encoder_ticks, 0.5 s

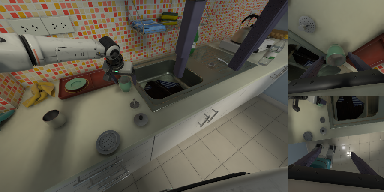R joints 154 43 -112 107 -40 102 -120, 318 -194 315, 0 0 -100, 0 -100 0, 128. L joints 104 6 -115 65 -83 56 -139, 645 -6 52, 40 -14 -91, 33 94 0, 105. Torso joints 361. Base. Head -12 46. Camera 149 -16 431, 68 -14 -72, -20 -98 0
3800,2538,779,3262,1590,3205,682,128,3235,2112,737,2791,1101,2680,470,105,361,0,0,2048,1916,2569

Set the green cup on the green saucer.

3800,2538,779,3262,1590,3205,682,128,3235,2112,737,2790,1101,2680,470,90,361,0,0,2048,1915,2568
